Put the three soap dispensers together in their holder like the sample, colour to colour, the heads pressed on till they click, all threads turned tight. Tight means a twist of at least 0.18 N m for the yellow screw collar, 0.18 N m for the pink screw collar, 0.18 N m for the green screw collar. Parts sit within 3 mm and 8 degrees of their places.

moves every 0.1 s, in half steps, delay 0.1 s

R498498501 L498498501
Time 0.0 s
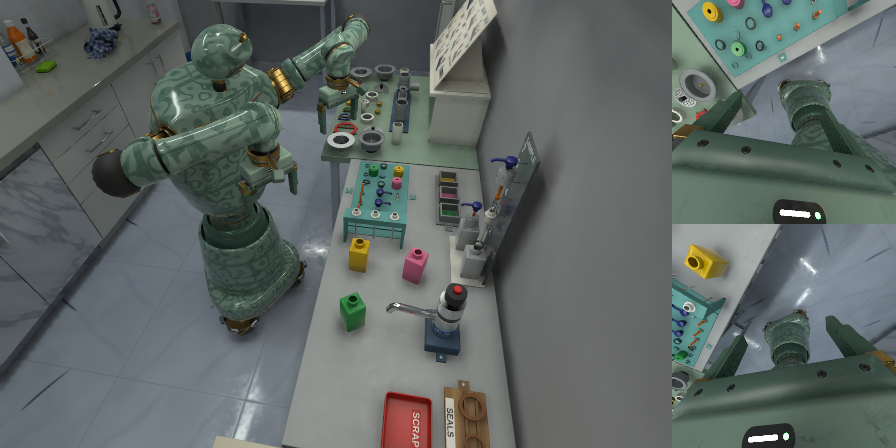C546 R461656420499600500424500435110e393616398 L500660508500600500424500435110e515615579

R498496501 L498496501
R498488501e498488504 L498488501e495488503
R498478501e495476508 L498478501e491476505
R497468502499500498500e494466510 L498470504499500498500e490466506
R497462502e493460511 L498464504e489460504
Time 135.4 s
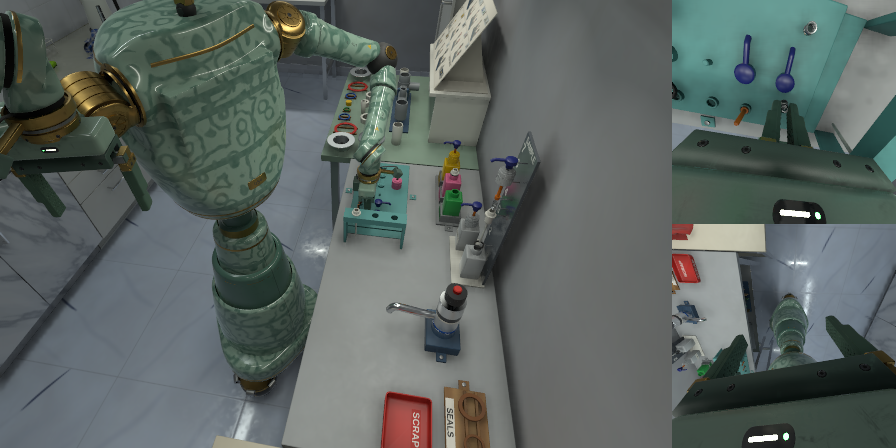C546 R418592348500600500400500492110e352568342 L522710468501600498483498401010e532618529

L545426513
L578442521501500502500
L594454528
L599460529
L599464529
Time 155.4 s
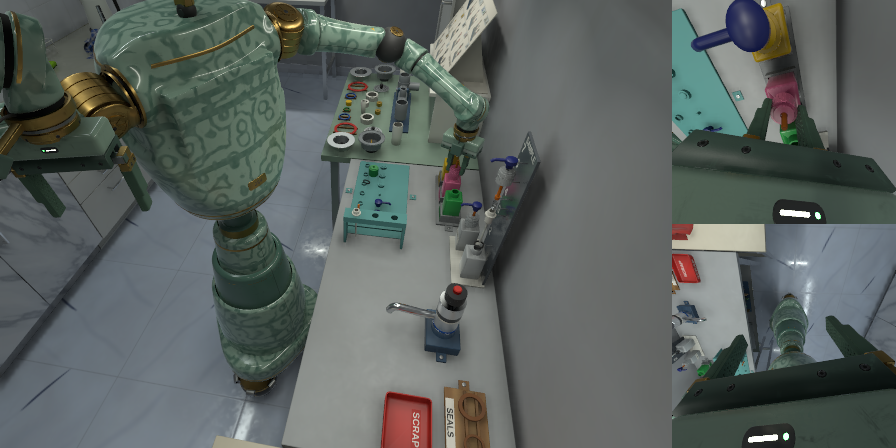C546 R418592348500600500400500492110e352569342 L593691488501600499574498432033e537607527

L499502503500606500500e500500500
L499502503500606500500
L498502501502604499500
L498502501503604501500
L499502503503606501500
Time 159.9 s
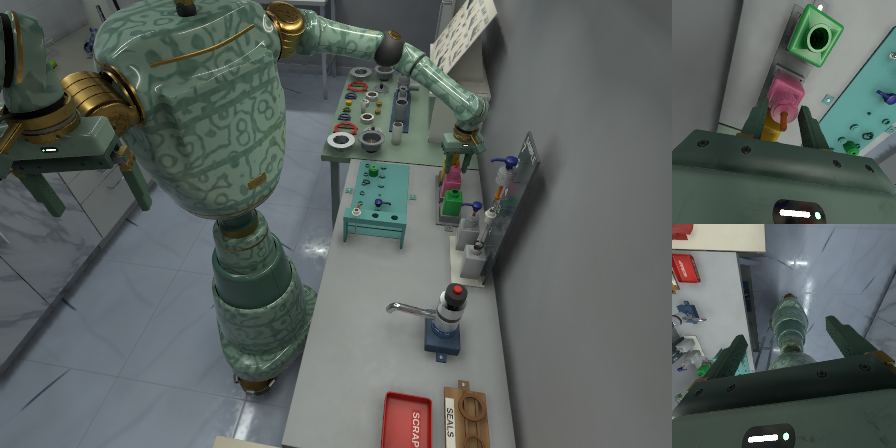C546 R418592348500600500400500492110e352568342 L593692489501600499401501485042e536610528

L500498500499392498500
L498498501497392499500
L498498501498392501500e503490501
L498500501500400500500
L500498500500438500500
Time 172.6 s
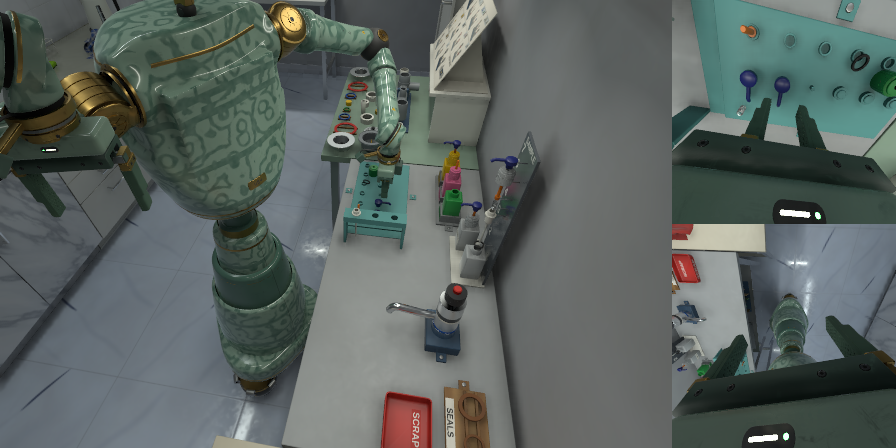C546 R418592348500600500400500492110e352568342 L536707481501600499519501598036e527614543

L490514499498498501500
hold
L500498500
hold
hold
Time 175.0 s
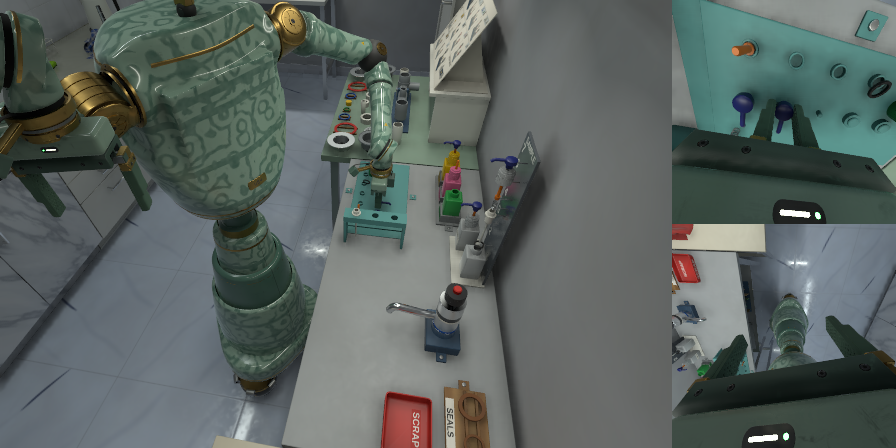C546 R418592348500600500400500492110e352568342 L532717480501600498516502599023e526620540

L503468501500474500500
L515460502500456500500
L528456504501440502500
L538456505501434502500
L545458506498432501500
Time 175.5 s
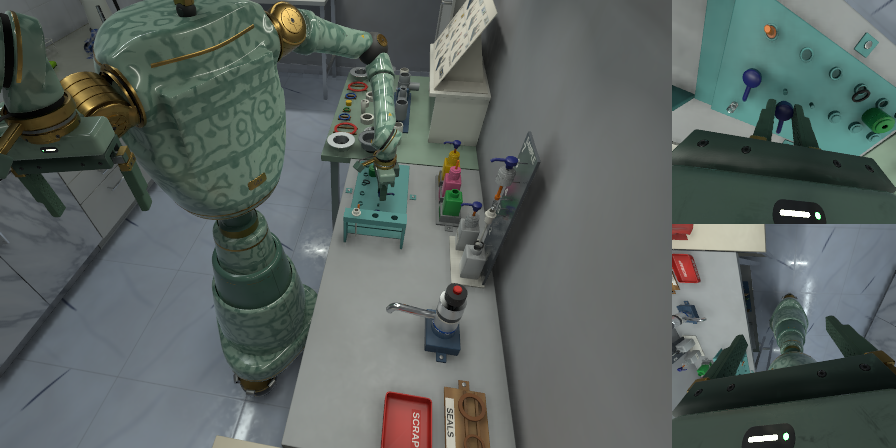C546 R418592348500600500400500492110e352568342 L536708481500600499483502599023e527615543

L548460506500430500500
L550460505501432502500
L550460505501432502500
L551462507501430502500
L551464507501432502500
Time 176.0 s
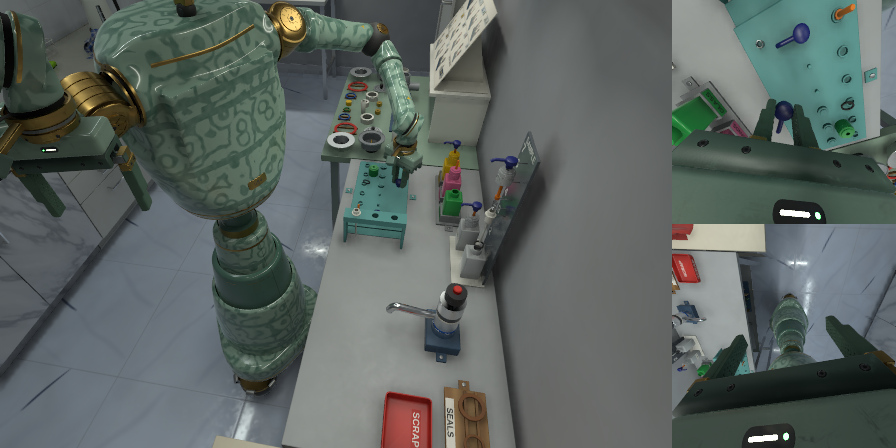C546 R418592348500600500400500492110e352568342 L549697482499600499426500567023e528609545

L552464506500432500500
L552464506502432499500
L551464507503432501500e510486489
L552464506503432501500e512486486
L554466505503432501500
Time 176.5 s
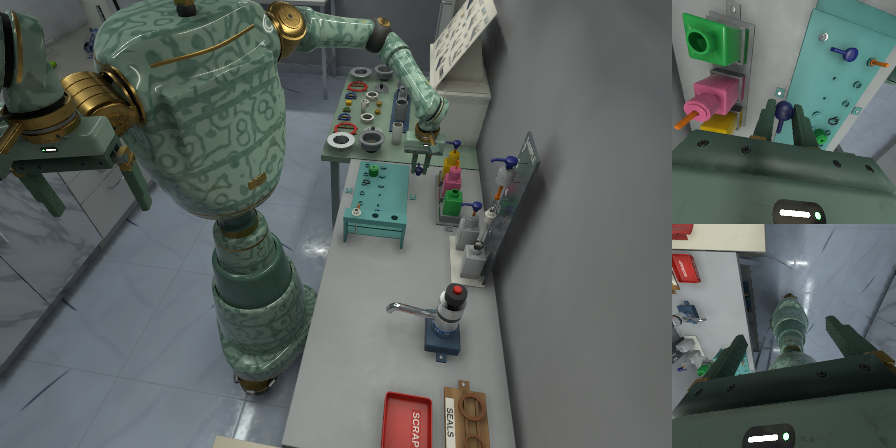C546 R418592348500600500400500492110e352568342 L564687484498600499400498507023e530606543

L554468505503432501500
L555468507502432499500
L556472508502432499500
L556474508503432501500
L555476507503430501500
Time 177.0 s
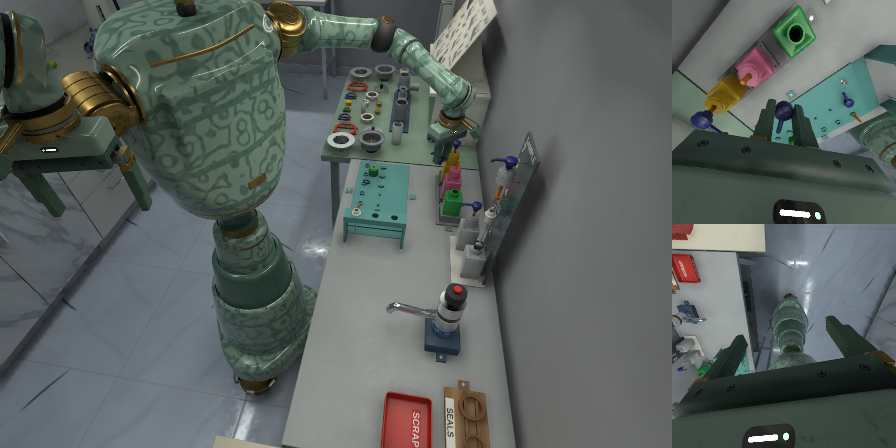C546 R418592348500600500400500492110e352568342 L579678486497600499417497444023e533604538

L550482505503432501500
L543492505504432500500
L534502506503436498500
L518508503503450498500
L505510501502468499500
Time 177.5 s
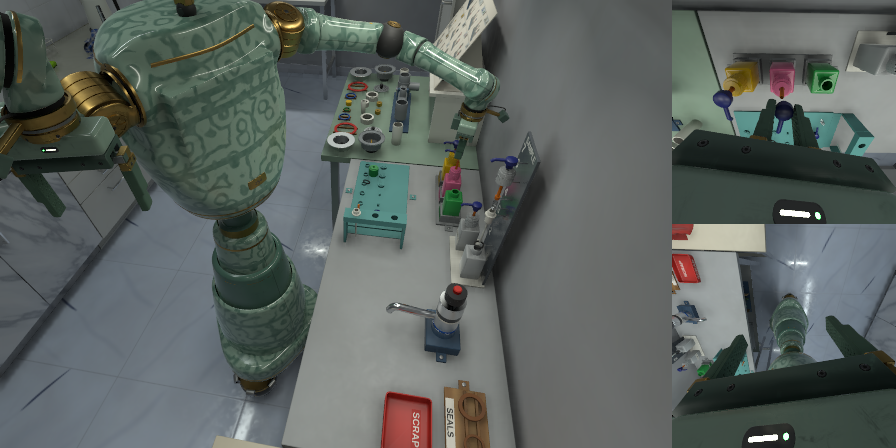C546 R418592348500600500400500492110e352568342 L592675488495600499468498405023e537605530

L501506502500484500500
hold
hold
hold
hold
L500502500
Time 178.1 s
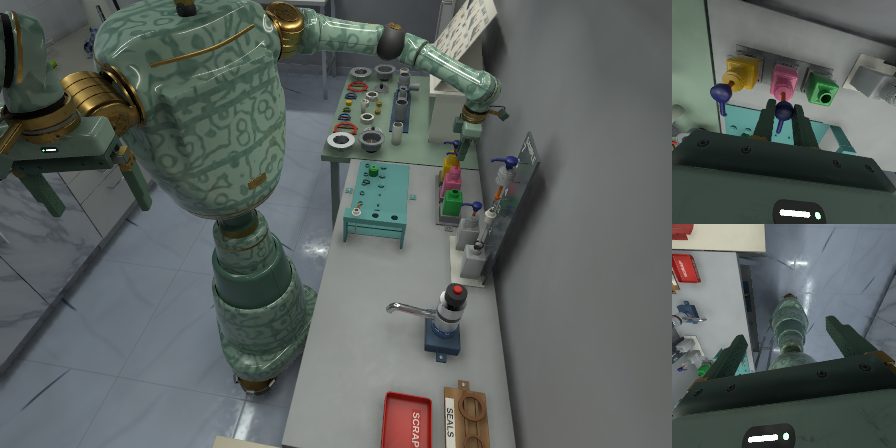C546 R418592348500600500400500492110e352568342 L593676488495600499483498401023e537605529

L500506500
L498508501
L498508501
L500508500
L500506500
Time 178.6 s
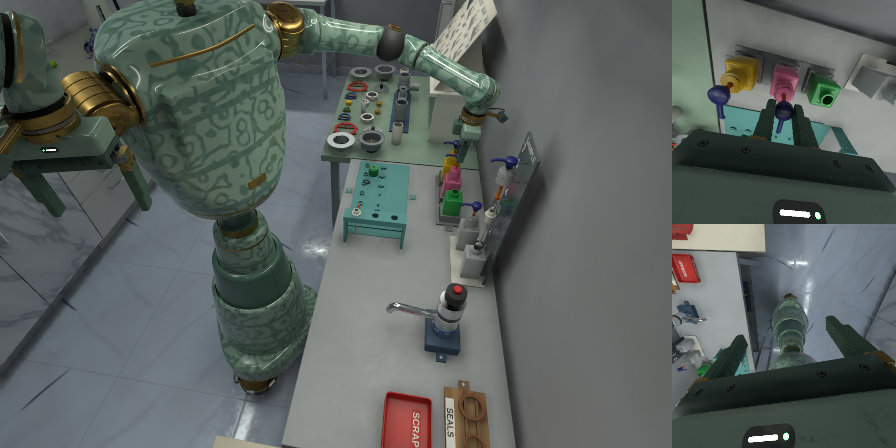C546 R418592348500600500400500492110e352568342 L593678488495600499483498401023e537606528

L500504500
hold
hold
L499512503
L498520504
L498524504
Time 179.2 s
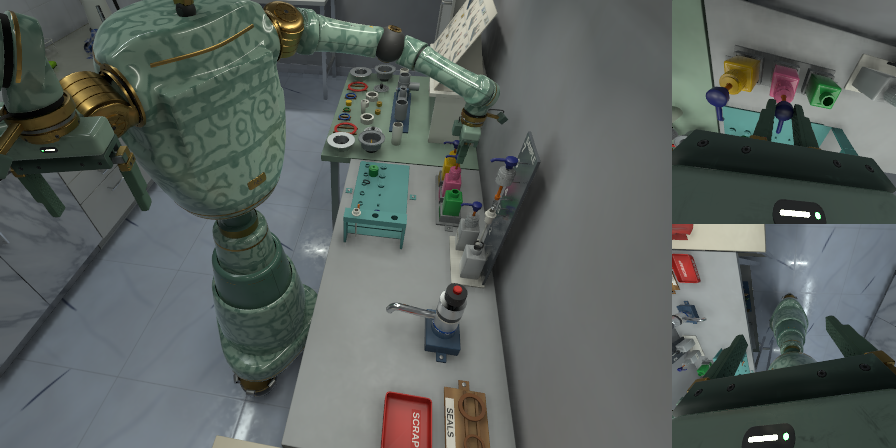C546 R418592348500600500400500492110e352568342 L593679488495600499483498401023e537607528

L498526504
L499530505
L499530505
L499530505
hold
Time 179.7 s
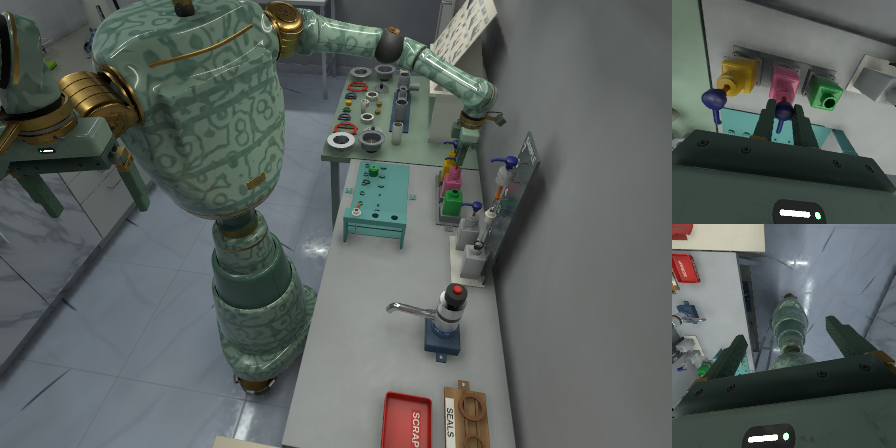C546 R417592348500600500400500492110e352568342 L593681488496600498483498401023e537608528

hold
L498516504
L498510504
L498504501
L500500500501502502512
L500498500
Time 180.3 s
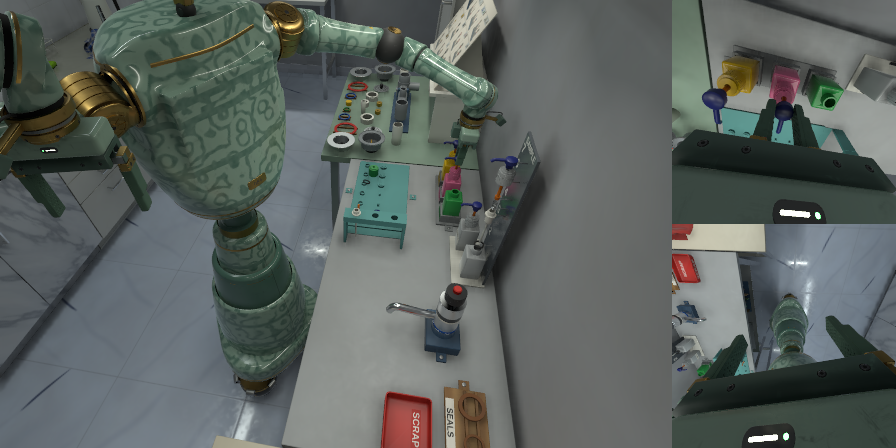C546 R418592348500600500400500492110e352568342 L593681488496600499483498401023e537608528

hold
hold
hold
hold
L500486500
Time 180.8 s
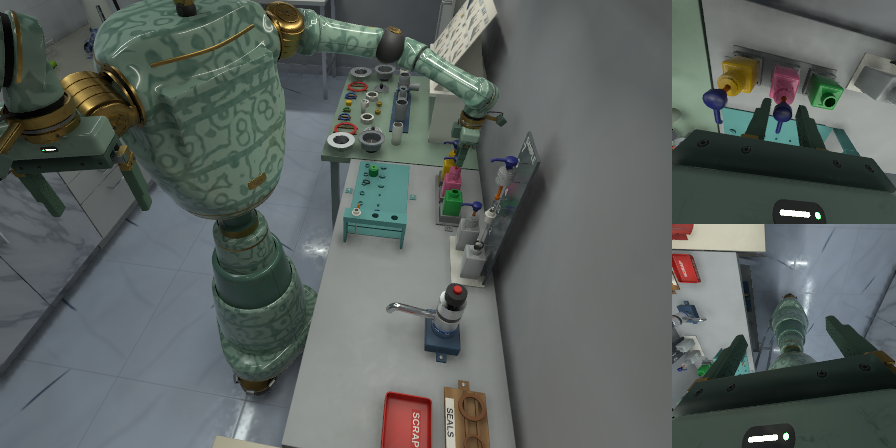C546 R418592348500600500400500492110e352568342 L593681488495600499482498402035e537608528

L497468499
L483444499500496500500
L465432495500494500500
L433456493502490499500
L404492492502484499500
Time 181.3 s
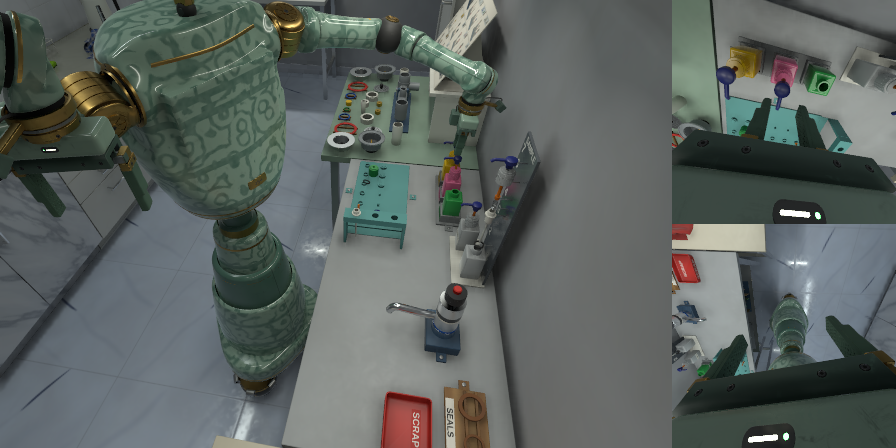C546 R418592348500600500400500492110e352568342 L589670488496600499484498401035e536603534

L394522498500480500500
L395540504500476500500
L401550513499472498500
L406556521499470498500
L410562528500468500500
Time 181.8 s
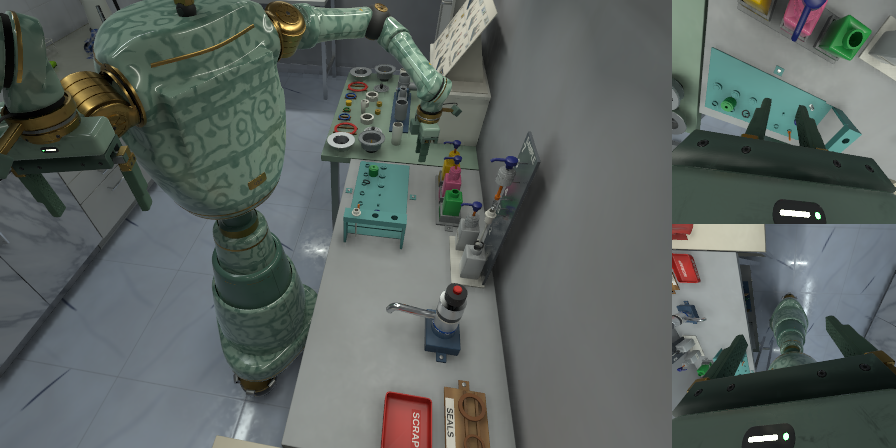C546 R418592348500600500400500492110e352568342 L560677488498600499508499400035e528599548

L415564532500468500500
L420566538499470498500
L423568543501470497500
L428570548501472497500
L435570551499474498500
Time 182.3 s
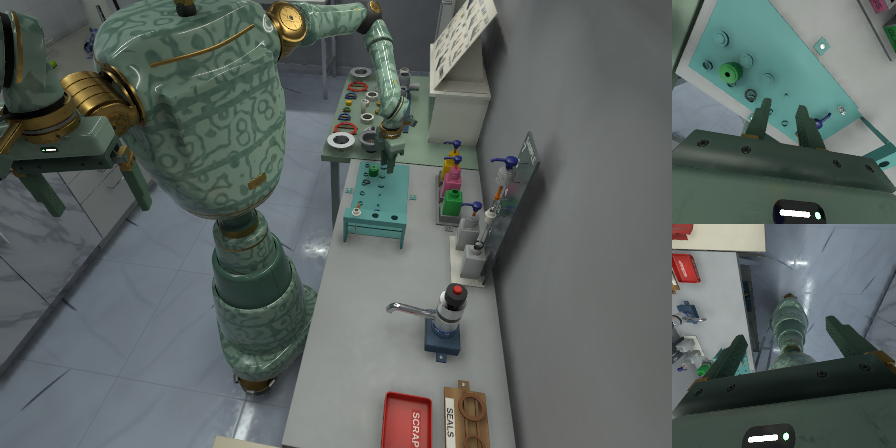C546 R418592348500600500400500492110e352568342 L537696498500600499537499407035e522598556

L443570548499478498500
L452568545499482498500
L469554530499488498500
L484534516500494500500
L495516508
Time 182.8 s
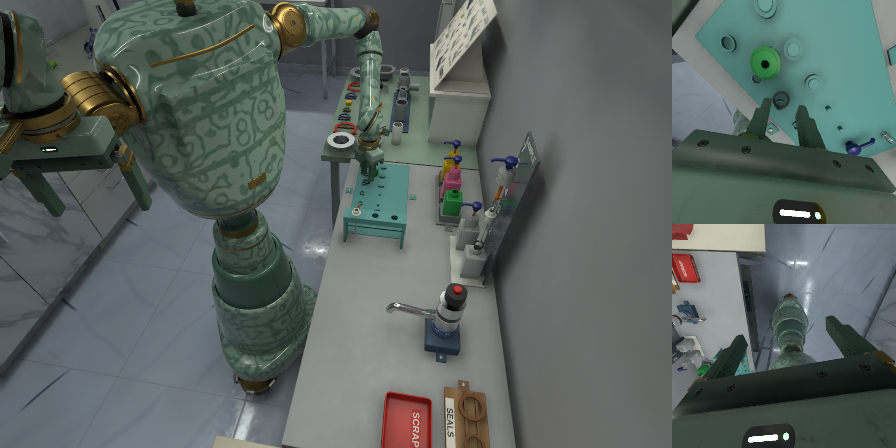C546 R418592348500600500400500492110e352568342 L525713509501600498553498415035e520602557

hold
L500500500
hold
L500500500498500501500
L501502502494500513500
L499504503488500523500
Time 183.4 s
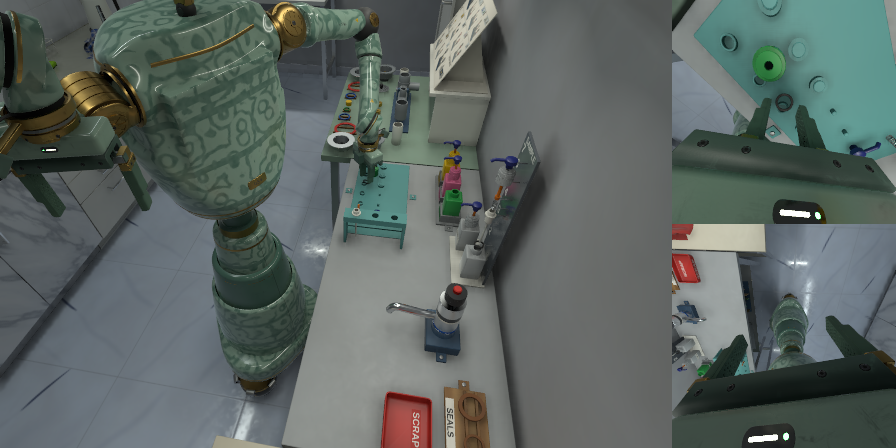C546 R418592348500600500400500492110e352568342 L524715510499600497553498415035e520603557

L501504502484500528500
L501502502482500529500
L503502501481500527500
L502502499483500526500e511508487
L498510497489502516500
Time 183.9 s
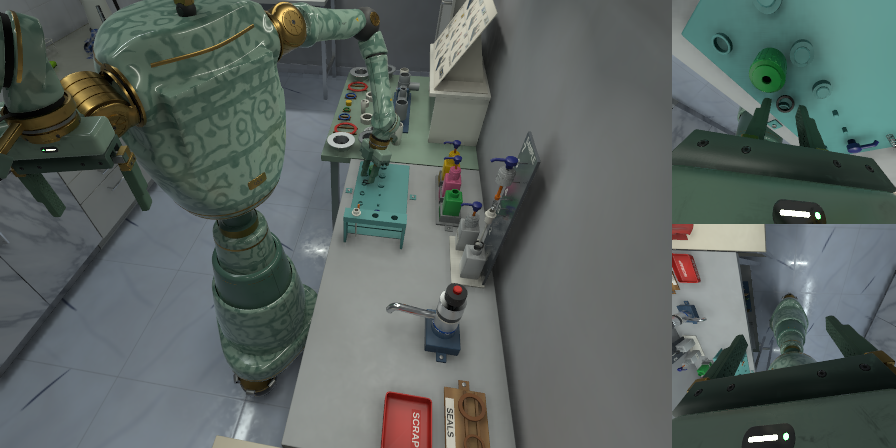C546 R418592348500600500400500492110e352568342 L525716510474595482553499415035e520603556

L497516495
L492512498
hold
hold
L500500500
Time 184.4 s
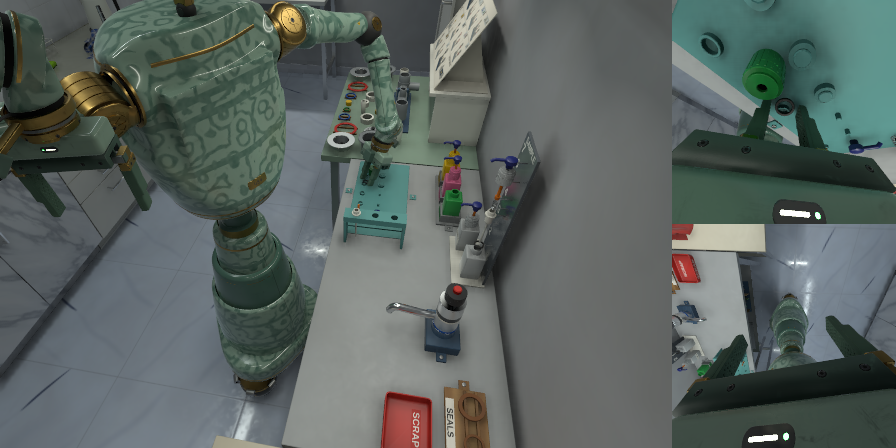C546 R418592348500600500400500492110e352568342 L524718509470593479552498415035e522605554

L500500500500498500487
hold
hold
hold
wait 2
L500488500
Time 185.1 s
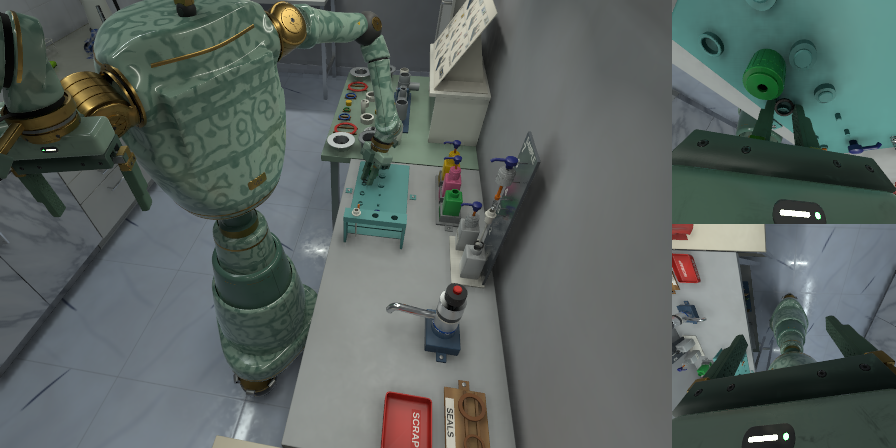C546 R418592348500600500400500492110e352568342 L524719509470593479553498415025e522605554

L500472500
L502448499
L508428493
L529426478502500496500
L553436464504500495500
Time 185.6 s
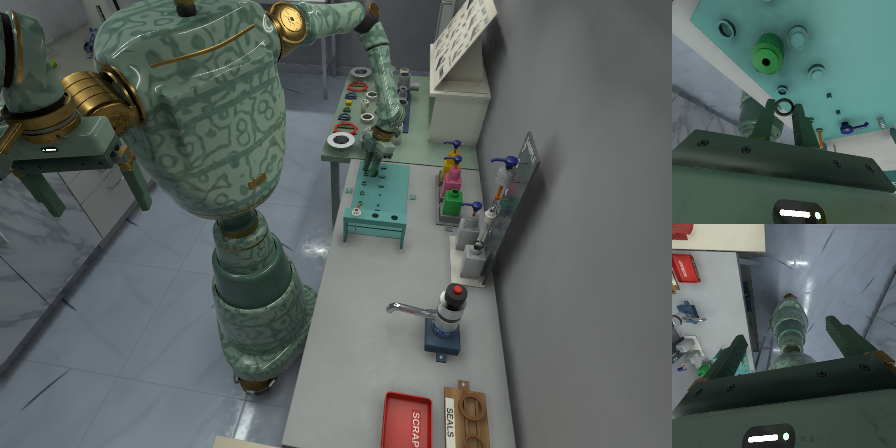C546 R418592348500600500400500492110e352568342 L526706508471593479553498415025e520598558

L569448452505500492500
L578460447506500490500
L581470445507500489500
L583476444508500486500
L584480445509500483500
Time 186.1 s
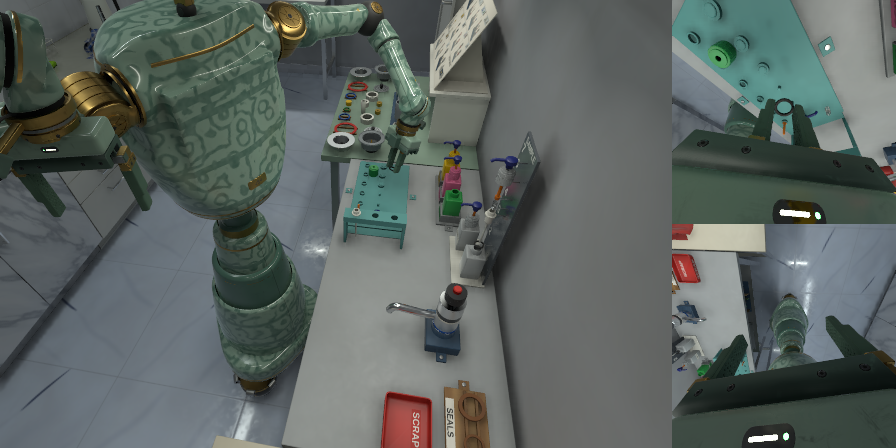C546 R418592348500600500400500492110e352568342 L546694495479597485553498415025e523598554

L584482445510500482500
L584484443511500484500
L585486444510500485500
L585490444508500486500e533516427
L583492444506500487500
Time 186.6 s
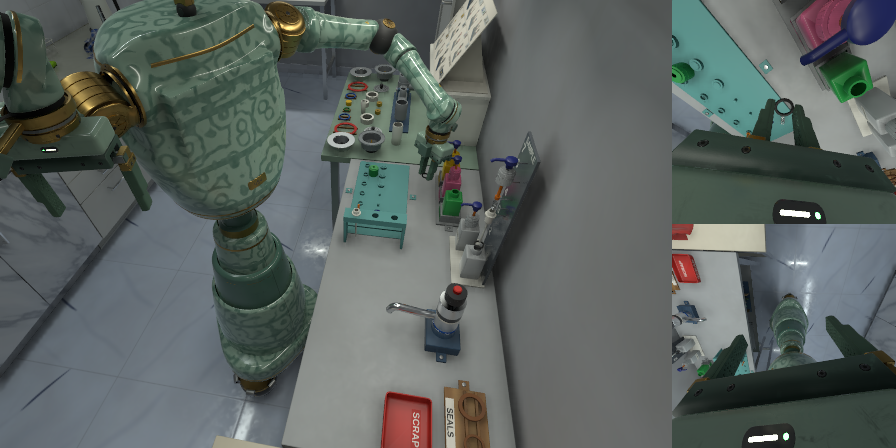C546 R418592348500600500400500492110e352568342 L570689480493600494553499415025e532606539

L578496447504500488500
L567502453504500491500
L548506467503500493500
L528508481
L512506493
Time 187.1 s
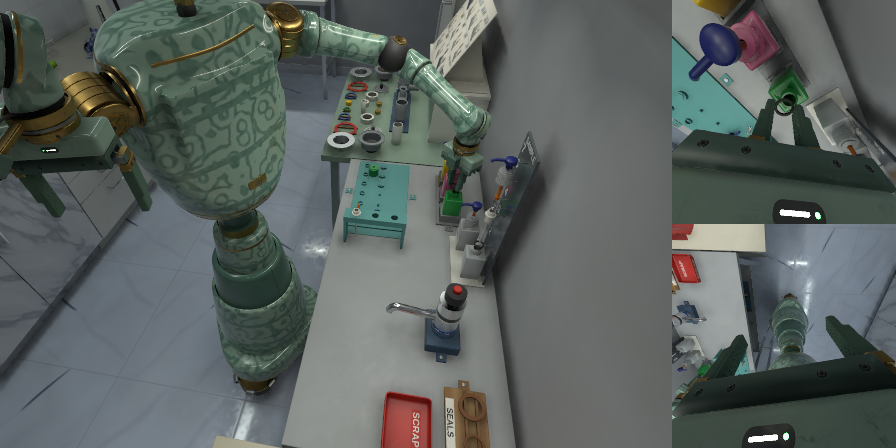C546 R418592348500600500400500492110e352568342 L587689467500600498553498415025e539610519

hold
hold
hold
hold
L498508501
L499516503
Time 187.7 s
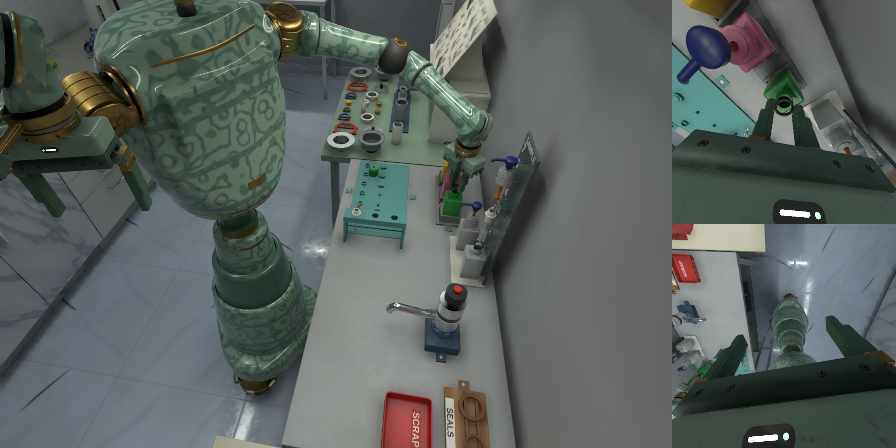C546 R418592348500600500400500492110e352568342 L588690467501600498553498415025e539610516

L500514500
L500508500
L498504501
hold
hold
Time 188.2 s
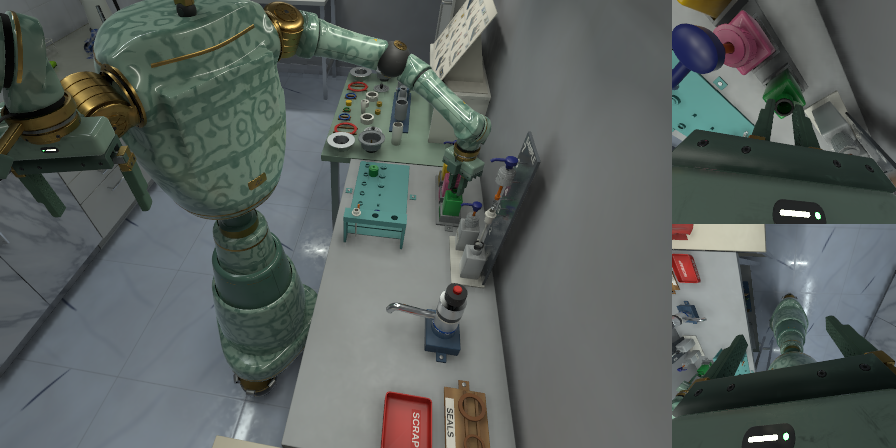C546 R418592348500600500400500492110e352568342 L588693467501600498553498415025e539612515

hold
L500500500500500500510
hold
hold
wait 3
L498486501500502500500
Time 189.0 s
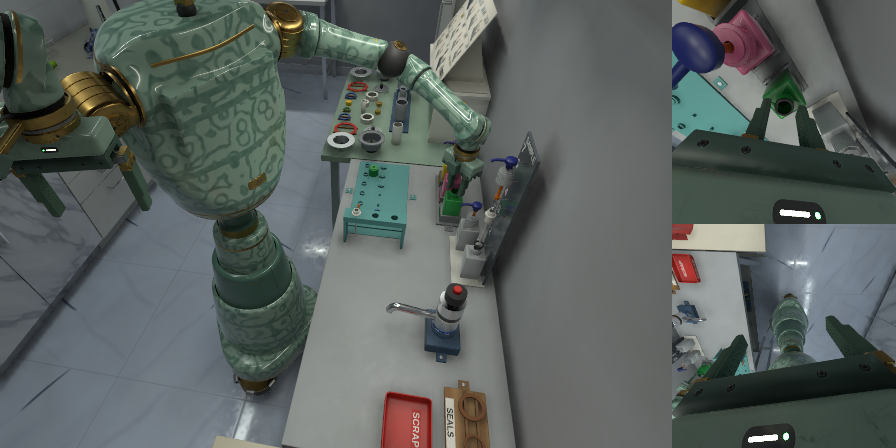C546 R418592348500600500400500492110e352568342 L588693467501600498553498415035e539612515

L492474498
L466470490500504500500
L436472482500508500500
L414478477500512500500
L403484474500514500493
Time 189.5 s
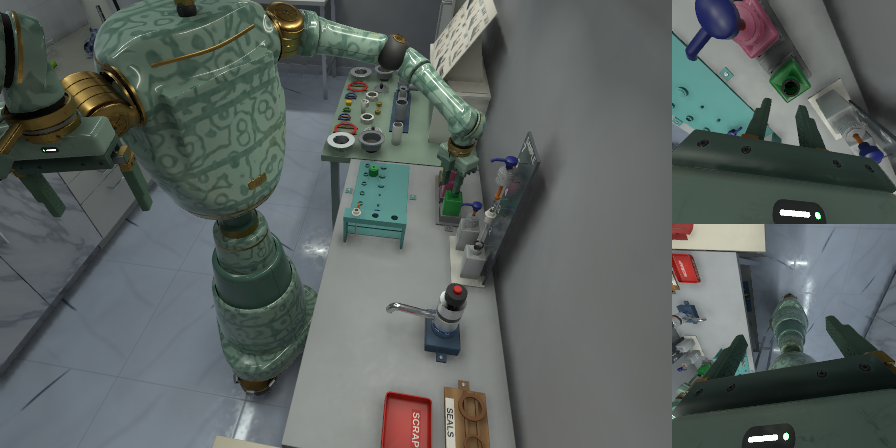C546 R418592348500600500400500492110e352568342 L583688465501600498550498414035e538609521

L400490473500516500500
L399494472501520502500
L399496472501522502500
L399496472500522500500e502500492
L397498473500520500500
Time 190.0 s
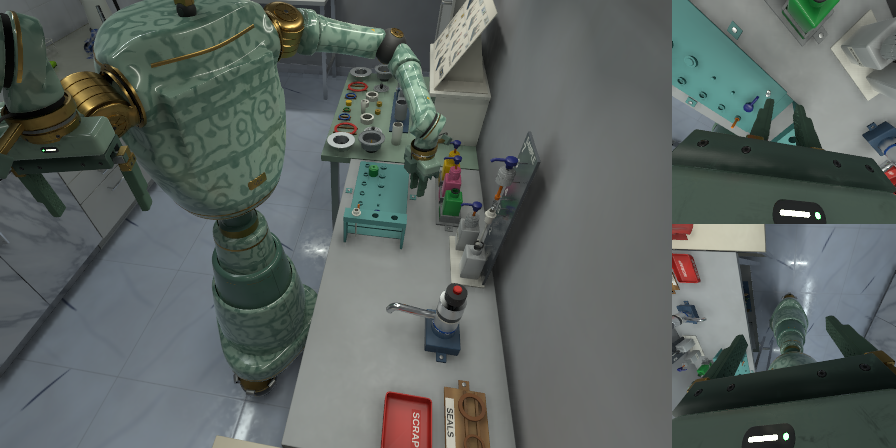C546 R418592348500600500400500492110e352568342 L554684457502600498534498406028e537608526

L399500472501520502500
L399504472501518502500
L402504472500516500500
L407506474500512500500
L417510478501508502500
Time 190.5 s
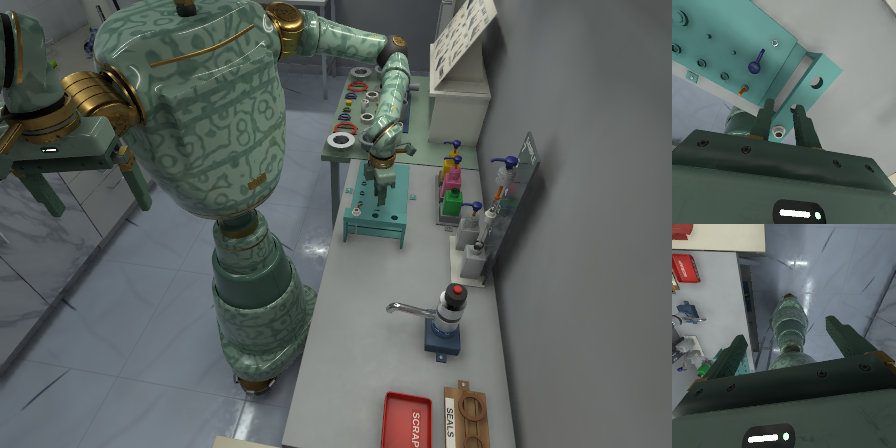C546 R418592348500600500400500492110e352568342 L526684449502600498517498401028e538611520

L441512484499506503500
L467512492498504501500
L485506498500502500500
hold
hold
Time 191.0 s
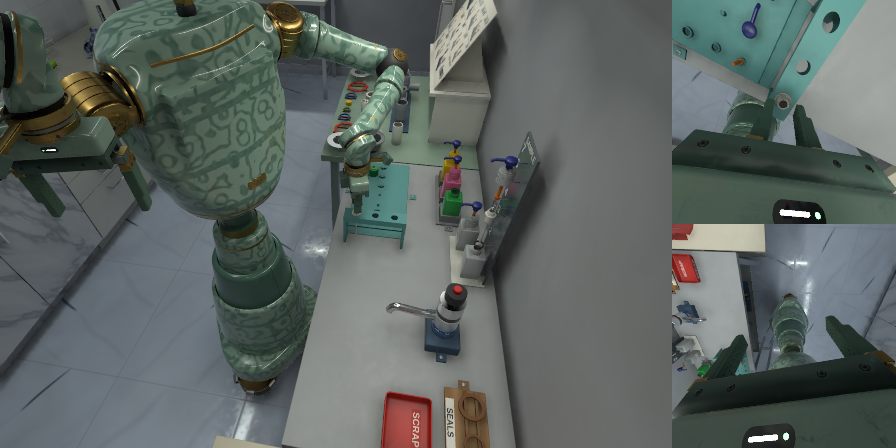C546 R418592348500600500400500492110e352568342 L512687446501600498512498401028e538615512

L502500499
hold
L501506502
L500512504
L499520503
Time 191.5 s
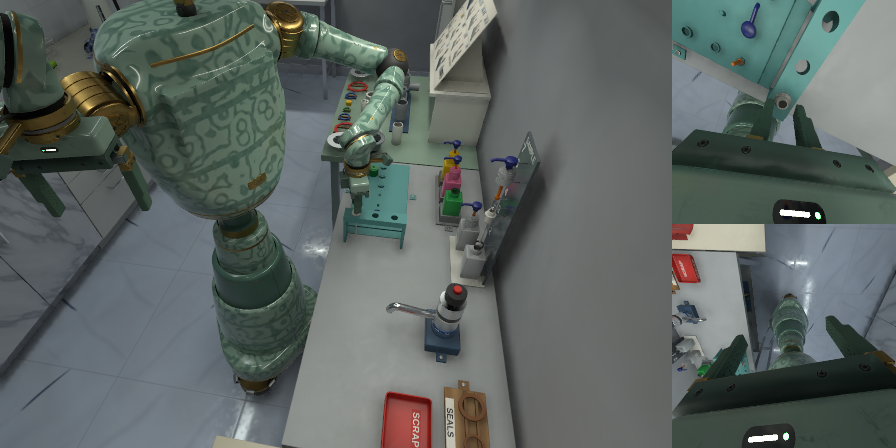C546 R418592348500600500400500492110e352568342 L512688445501600498512498401028e538616512

L499524503
L500516500
hold
hold
L498500501500500500482
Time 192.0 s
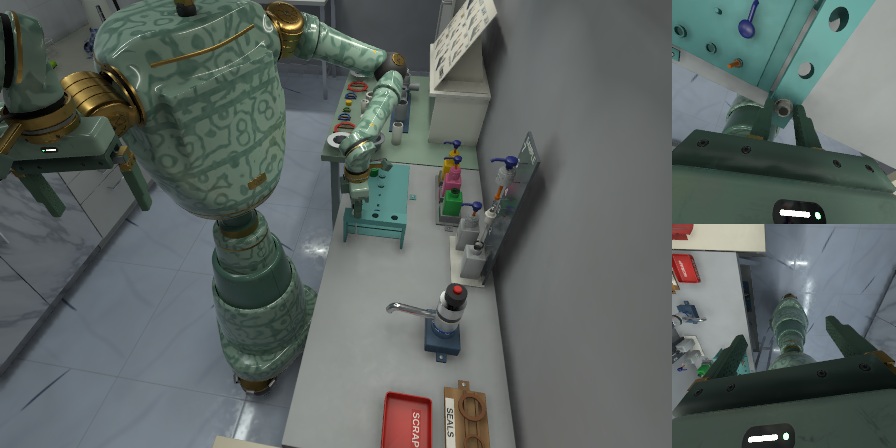C546 R418592348500600500400500492110e352568342 L512692446501600498512498401028e537618512

hold
hold
hold
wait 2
L500486500
L500470500
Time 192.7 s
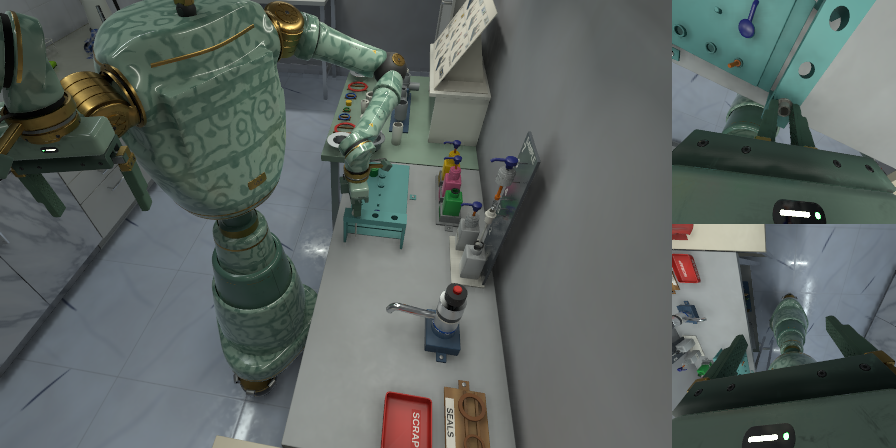C546 R418592348500600500400500492110e352568342 L512692446501600498512498401017e537618512

L500446500
L500422500
L499406498
L501400497
L505400501
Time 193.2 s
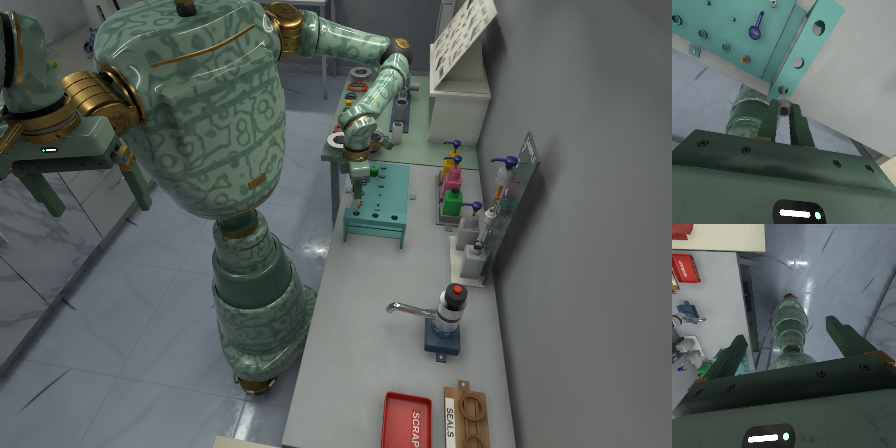C546 R418592348500600500400500492110e352568342 L512672446501600498512498401017e540609513

L515404505
L545426513
L575454520
L593476526
L598490528
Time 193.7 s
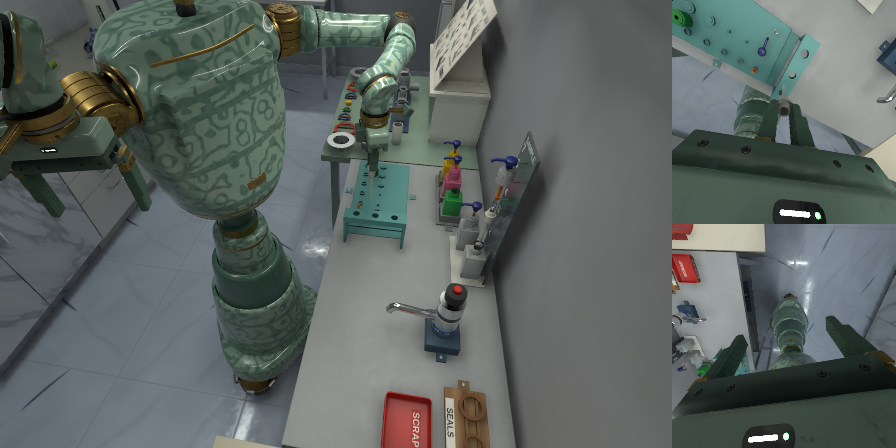C546 R418592348500600500400500492110e352568342 L521654448501600499511499401017e542595519

L599498529500500500500
L598504528
L598508528
L598512528
L596514529
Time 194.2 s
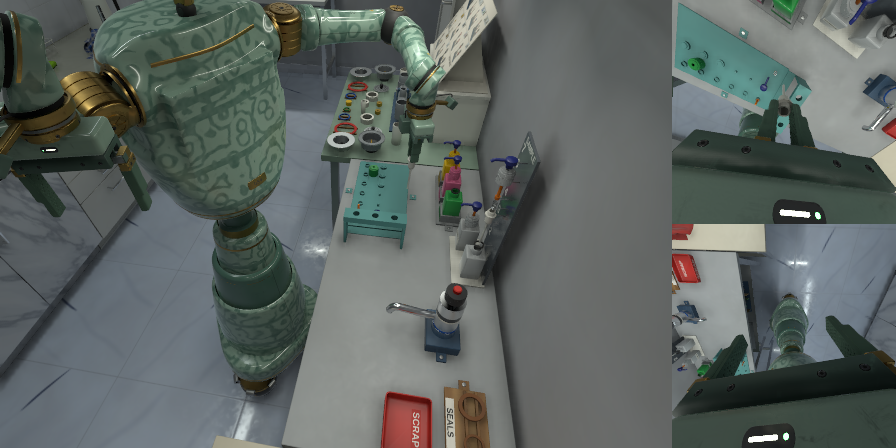C546 R418592348500600500400500492110e352568342 L549653456500600498511498401017e539595529

L596516529
L597518526
L594522525
L587524525
L576524522
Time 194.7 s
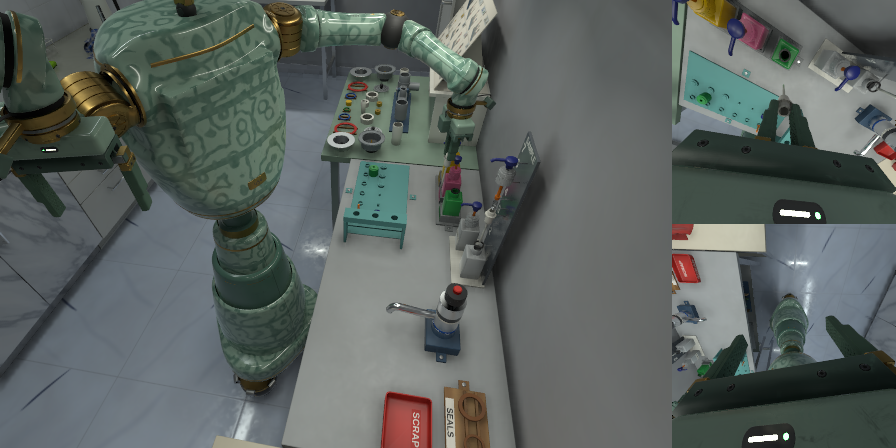C546 R418592348500600500400500492110e352568342 L578659464500600498512498401017e539597528

L553524515
L530518508
L513510502
L503502501500500500500
hold
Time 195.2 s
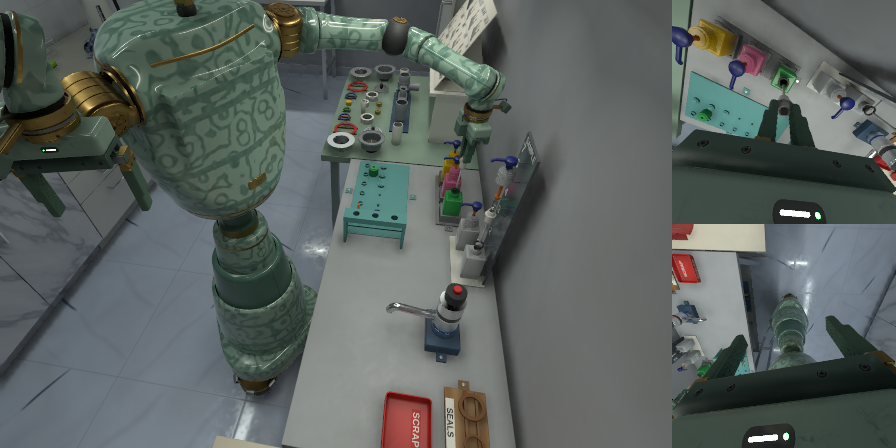C546 R418592348500600500400500492110e352568342 L589663467501600498512498401017e540600523

hold
hold
hold
L497500499
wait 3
L500534500
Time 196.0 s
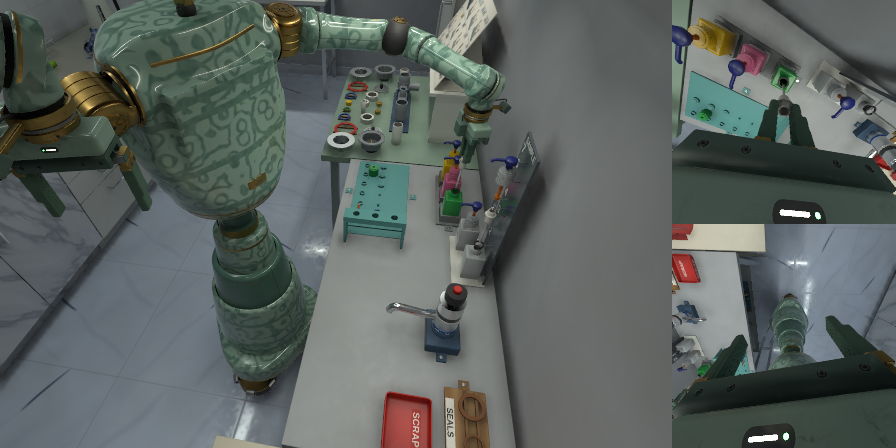C546 R418592348500600500400500492110e352568342 L589663467501600498511498401017e540600523

L500570500
L500586500
L501586502
L499572503
L498556501
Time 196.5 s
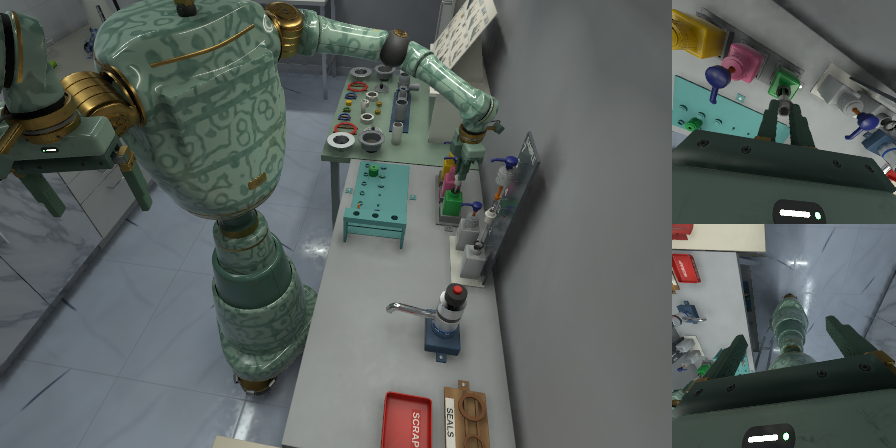C546 R418592348500600500400500492110e352568342 L589681467500600498512498401017e539607519

L498538501
L498524501
L500512500
hold
hold
